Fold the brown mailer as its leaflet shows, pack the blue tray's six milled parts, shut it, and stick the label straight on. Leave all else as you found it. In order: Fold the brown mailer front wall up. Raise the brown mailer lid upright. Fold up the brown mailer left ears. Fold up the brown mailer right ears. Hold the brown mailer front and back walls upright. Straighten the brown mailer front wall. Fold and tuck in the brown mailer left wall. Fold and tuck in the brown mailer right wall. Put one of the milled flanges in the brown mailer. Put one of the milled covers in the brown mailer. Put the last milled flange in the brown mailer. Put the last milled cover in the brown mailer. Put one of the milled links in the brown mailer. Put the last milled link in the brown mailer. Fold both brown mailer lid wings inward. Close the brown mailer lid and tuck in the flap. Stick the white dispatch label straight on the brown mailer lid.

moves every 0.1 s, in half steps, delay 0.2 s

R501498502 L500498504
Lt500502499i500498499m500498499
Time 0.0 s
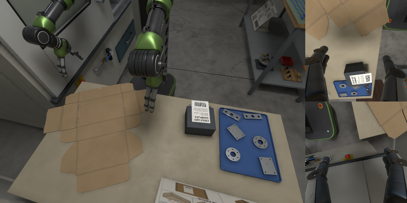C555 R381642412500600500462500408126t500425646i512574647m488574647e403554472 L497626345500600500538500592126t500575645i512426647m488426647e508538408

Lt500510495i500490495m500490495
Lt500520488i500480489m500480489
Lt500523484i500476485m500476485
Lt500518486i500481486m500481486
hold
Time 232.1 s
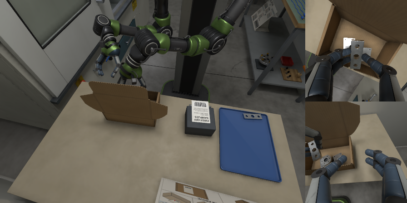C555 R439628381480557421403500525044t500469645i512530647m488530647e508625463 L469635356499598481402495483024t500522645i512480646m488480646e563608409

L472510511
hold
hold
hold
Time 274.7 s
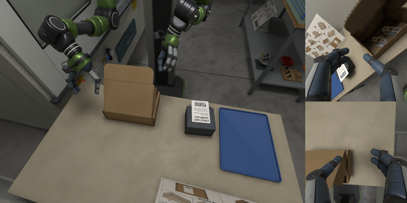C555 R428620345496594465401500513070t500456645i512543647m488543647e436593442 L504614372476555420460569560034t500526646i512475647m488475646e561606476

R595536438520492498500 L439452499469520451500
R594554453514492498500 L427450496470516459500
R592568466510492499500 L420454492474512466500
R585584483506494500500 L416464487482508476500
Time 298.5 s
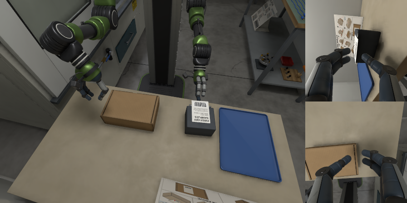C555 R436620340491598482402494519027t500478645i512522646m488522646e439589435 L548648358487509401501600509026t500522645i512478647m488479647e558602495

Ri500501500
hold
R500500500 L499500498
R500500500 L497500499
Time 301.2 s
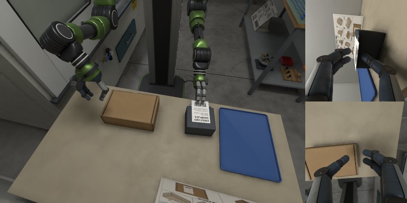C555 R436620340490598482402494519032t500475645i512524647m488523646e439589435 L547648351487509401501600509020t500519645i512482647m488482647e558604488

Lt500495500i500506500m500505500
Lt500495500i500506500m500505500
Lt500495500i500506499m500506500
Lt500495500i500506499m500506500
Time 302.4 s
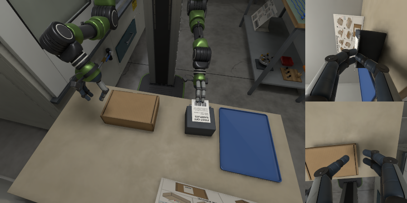C555 R436620340490598482402494519032t500475645i512524647m488523646e439589435 L548647353487509401501600509000t500506643i512494646m488495646e558603491

L504408539508500499500
L500386525512500498500
L489384512514502498500
L458412488516504499500
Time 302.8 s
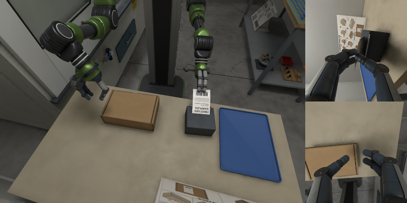C555 R436620340490598482402494519032t500475645i512524647m488523646e439589435 L548633360487514402502599513000t500506643i512495646m488495646e558601499

L426446467516504499500
L399478455515506499500
L387494455510506499500
L383502462508504499500
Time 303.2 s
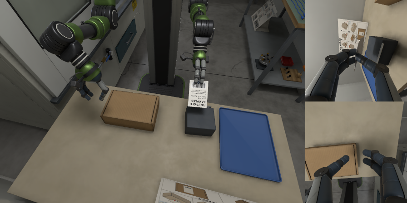C555 R436620340490598482402494519032t500475645i512524647m488523646e439589435 L540621357485522404503597522000t500506643i512495646m488495646e560603494

L381502469506504498500
L379500478504504499500
L377498485
L376496494502504499500
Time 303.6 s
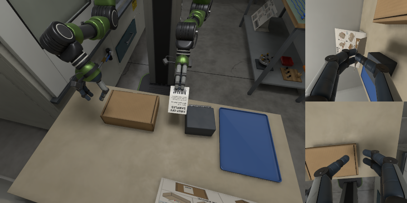C555 R436620340490598482402494519032t500475645i512524647m488523646e439589435 L519622350483527405504596527000t500506643i512495646m488495646e561606478

L376496500
L378494506
L378494514500502500500
L379494522498502501500
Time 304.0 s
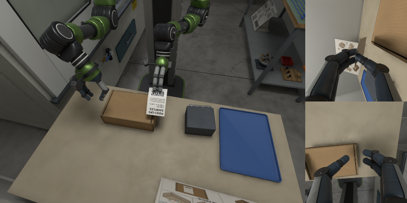C555 R436620340490598482402494519032t500475645i512524647m488523646e439589435 L496622349482528406505596528000t500506643i512495646m488495646e556606467

L381498528
L388510532496502501500t500478487i500523487m500521488
L400522535
L435520525
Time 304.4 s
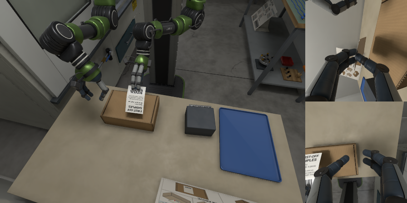C555 R436620340490598482402494519032t500475645i512524647m488523646e439589435 L472621354482527405505596526000t500506643i512495646m488495646e545605458

L469510514
hold
hold
hold
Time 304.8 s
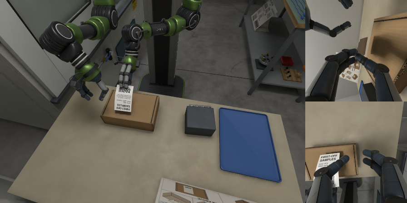C555 R436620340491598482402494519032t500475645i512524647m488523646e439589435 L463624357481526405505597525000t500506643i512495646m488495646e541604457

hold
R530504495506500498500 L502510499500502500500
R561512487511502496500 L499520496
R582518482517502493500 L499528496
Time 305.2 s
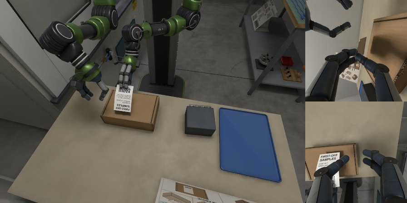C555 R436620340491598483402494519032t500475645i512524647m488523646e439589435 L463624357481526405505597526000t500506643i512495646m488495646e541604457

R589520482518502492500 L501528496
R587522482518500492500 L502526499
R581524484517500493500 L501524502
R557528494511500494500 L501524508510502499500
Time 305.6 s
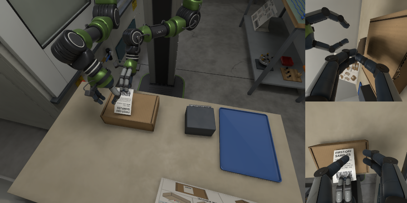C555 R452624336495600494402496520032t500475645i512524647m488523646e444584428 L463630356480526405505597526000t500506643i512495646m488495646e541604457

R528532503 L502526514520502498500
R509534510 L503526516528500495500
R503534510 L503526516532500494500
R501532510 L502524512534500493500
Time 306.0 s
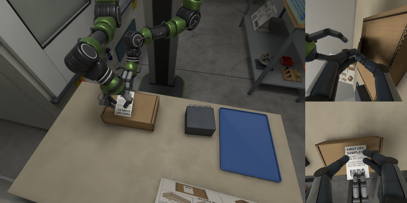C555 R459630336497600500402498520032t500475645i512524647m488523646e446582426 L463635357480535409507593535000t500506643i512495646m488495646e541604456

R501532510 L503522510534500493500
R501530510 L502516506534500493500
R503528510 L503512501530500495500
R503530510 L501506502520500496500t500479488i500524486
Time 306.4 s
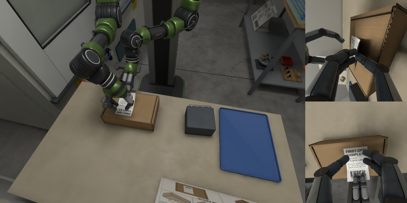C555 R460636337498600499402498520032t500475645i512524647m488523646e446584428 L463640359482554418511584553000t500506643i512495646m488495646e537603452

R503532510
R502530508
R501528504
R501528502
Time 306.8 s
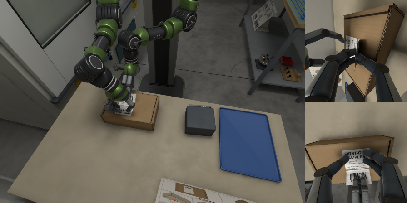C555 R460641338498600499402498520032t500475645i512524647m488523646e447585429 L463641359483561423513579560000t500506644i512495646m488495646e535602449

R501528502
R499526503t500499501
hold
hold
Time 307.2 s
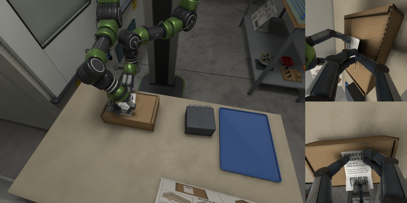C555 R460644338498600498402499520031t500476644i512524646m488524646e447585429 L463641360483561423512579560000t500506644i512495646m488495646e535601449

Rt500502500i500497500m500497500
Rt500506499i500494499m500494499
Rt500508498i500492498m500492498
R497526505t500508498 Lt500483492i500518490m500516492
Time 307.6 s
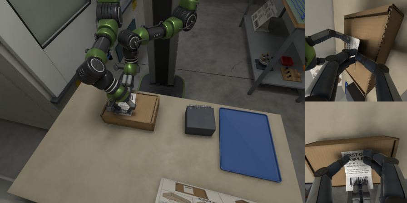C555 R460644338498600498402499520031t500476644i512524646m488524646e446584428 L463641360483561423513579560000t500506644i512495646m488495646e535601449

Lt500494497i500506497m500506497
Rt500502501i500499501m500500501 Lt500501500i500499500m500499500
Rt500499502i500501502m500502502 Lt500502500i500498500m500498500
Rt500498502i500502502m500503502 Lt500503500i500497500m500497500
